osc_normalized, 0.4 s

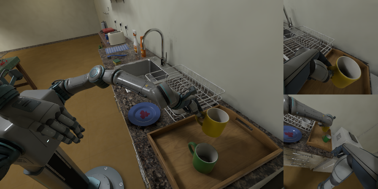R 354 -133 313, 0 0 -100, 100 4 0, 93, tips 15 -10 122, 21 103 119, 4 105 123, -13 105 119, -28 101 98. L 799 65 170, 64 -29 -71, -25 -95 16, 0, tips 12 -45 120, 17 -53 120, 7 -33 71, -8 -28 64, -17 -31 56. Camera 633 -332 593, -15 78 -61, 99 11 -11

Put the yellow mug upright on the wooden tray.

[0.000, 0.000, 0.000, 0.000, 0.000, 0.000, -1.00, 0.000, 0.000, 0.000, 0.000, 0.000, 0.000, 0.000, 0.000, 0.000, 0.000, 0.000, 0.000, 0.000, 0.000, 0.000, 0.018, -0.053, -0.372, -0.006, -0.006, 0.007, 1.00, 0.000, 0.000, 0.000, 0.003, -0.006, 0.004, 0.000, 0.000, 0.000, 0.000, 0.000, 0.000, 0.000, 0.000, 0.000]
